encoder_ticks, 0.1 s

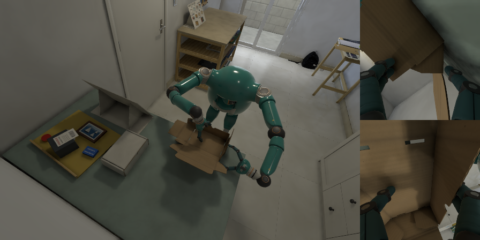R joints 109 49 -54 87 -72 95 69, 510 -31 885, -24 33 -91, -96 2 26, 101, tips 0 -60 145, 12 59 147, -12 57 147. L joints 110 53 -99 37 19 96 27, 633 138 923, -21 -98 -3, 70 -13 -70, 105, tips 0 61 146, 12 -60 147, -12 -63 146. Torso joints 328. Base. Camera 1229 69 1794, -61 -25 -75, -45 89 7
3289,2603,1434,3035,1226,3134,2833,101,0,-60,145,12,59,147,-12,57,147,3301,2651,919,2469,2265,3141,2358,105,0,61,146,12,-60,147,-12,-63,146,328,0,0,2048

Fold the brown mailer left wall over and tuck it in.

3282,2593,1426,3018,1235,3144,2830,87,0,-58,146,12,58,147,-12,55,147,3309,2694,931,2575,2254,3071,2290,108,0,62,146,12,-62,147,-12,-64,147,328,0,0,2048
